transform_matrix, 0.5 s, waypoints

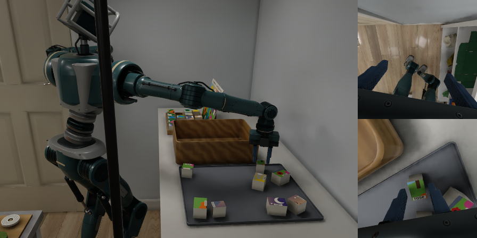R 272 -742 57, -1 -1 -100, 39 -92 1, 42. L 379 263 191, 0 0 -100, 42 -91 0, 110. Base. Camera -786 -1079 630, 76 54 -35, 58 -81 1
right matrix: 0.921 0.390 -0.005 0.272 0.389 -0.921 -0.008 -0.742 -0.008 0.005 -1.000 0.057; gripper: 0.042
left matrix: 0.907 0.421 -0.004 0.379 0.421 -0.907 -0.004 0.263 -0.005 0.002 -1.000 0.191; gripper: 0.110
base: 0.000 0.000 0.000

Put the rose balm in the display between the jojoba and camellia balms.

right matrix: 0.921 0.390 -0.005 0.272 0.390 -0.921 -0.008 -0.742 -0.008 0.006 -1.000 0.041; gripper: 0.037
